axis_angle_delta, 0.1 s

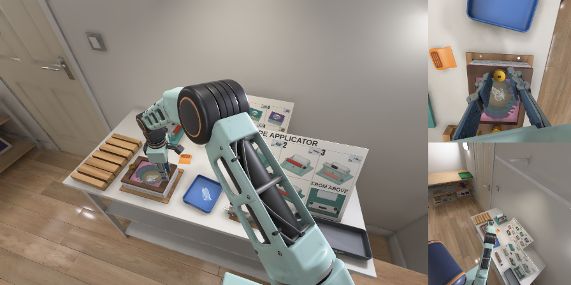R 397 491 94, 1 1 -100, -95 -32 -2, 35. Base. Head 17 46. Camera -3 158 766, 67 21 -72, 30 -96 0

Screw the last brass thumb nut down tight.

position: 0.0 0.0 -0.1; rotation: -0.02 -0.01 1.00 27.5
base: 0.0 0.0 0.0
